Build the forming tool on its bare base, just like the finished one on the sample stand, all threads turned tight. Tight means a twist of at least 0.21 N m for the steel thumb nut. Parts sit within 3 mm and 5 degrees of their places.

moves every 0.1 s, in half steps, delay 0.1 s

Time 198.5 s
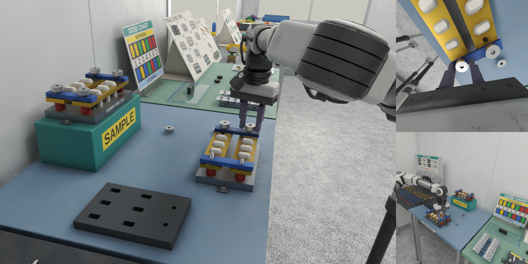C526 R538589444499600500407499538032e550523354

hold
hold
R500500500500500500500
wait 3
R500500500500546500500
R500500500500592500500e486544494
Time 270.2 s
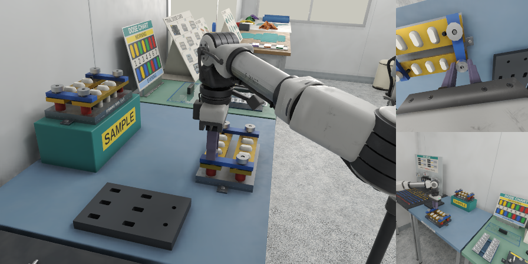C526 R512589407499600500474499404025e565544334

hold
hold
hold
R500500500500500500500
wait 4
R500500500500454500500
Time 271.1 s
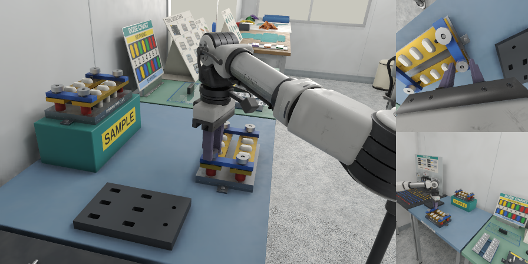C526 R512589407500600500454499411033e564545334

R500500500500408500500
R500500500500386500500
R500500500500384500500
R500500500500382500500
R500498500501382502500
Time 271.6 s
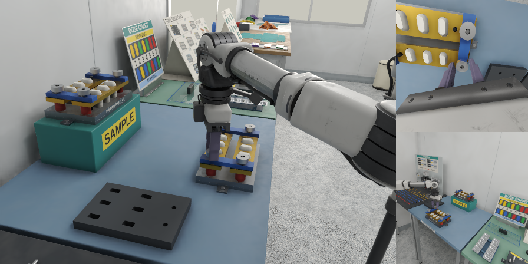C526 R512589407500600500525500403033e565541334

R500500500499384503500
R500500500500384500500
R500500500500384500500
R500500500501384502500
R500500500501384502500
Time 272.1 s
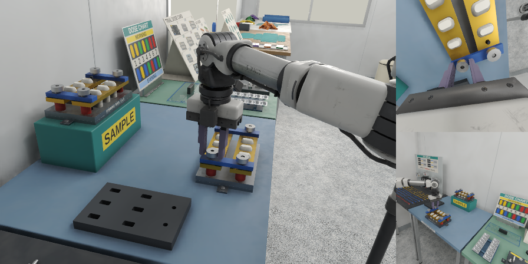C526 R512589407500600500597500474033e567534334

R500500500500384500500
R500500500500384500500
R500500500500384500500
R500500500501384502500
R500498500499384503500e503492501
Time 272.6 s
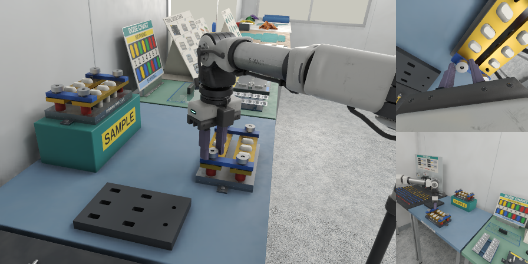C526 R512589407500600500571500571033e568526336

R502500499498384501500
R500500500500384500500e501496502
R500500500500384500500e497508499
R500500500501384502500
R500500500501384502500e500500500
